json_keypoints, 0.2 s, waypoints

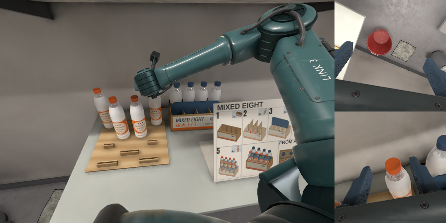R 592 -153 270, 85 -27 -45, -30 -95 0, 58. L 272 396 329, 0 0 -100, 0 100 0, 110. Base. Head -21 39. Camera 109 -31 515, 73 -28 -63, -36 -93 0
{"right": {"points": [490.3, -120.2, 324.0, 604.2, -115.6, 269.7, 580.4, -190.2, 269.9]}, "left": {"points": [271.5, 396.4, 449.3, 271.5, 461.4, 329.4, 271.6, 331.4, 329.3]}, "base": [0.0, 0.0, 0.000], "head": [-0.370, 0.676]}

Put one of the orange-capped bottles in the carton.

{"right": {"points": [492.9, -121.3, 321.3, 606.8, -116.7, 267.1, 582.9, -191.4, 267.3]}, "left": {"points": [271.6, 396.4, 449.3, 271.6, 461.4, 329.3, 271.6, 331.4, 329.3]}, "base": [-0.1, 0.0, 0.000]}
